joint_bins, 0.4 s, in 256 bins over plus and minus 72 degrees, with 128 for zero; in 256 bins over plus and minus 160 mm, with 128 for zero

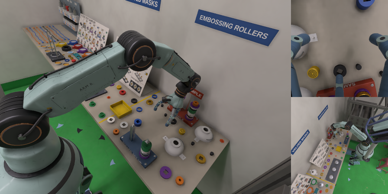R joints 13 52 66 2 74 -59, 528 -118 88, -32 9 -94, 68 71 -17, 122, tips 0 -69 147, 60 34 147, -60 35 147. Torso joints 288. Base. Camera 24 -400 678, 57 51 -65, 73 -67 11

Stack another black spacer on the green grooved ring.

128 130 122 128 129 127 168 128 134 128 118 122 128 138 122 128 128 128 128 128
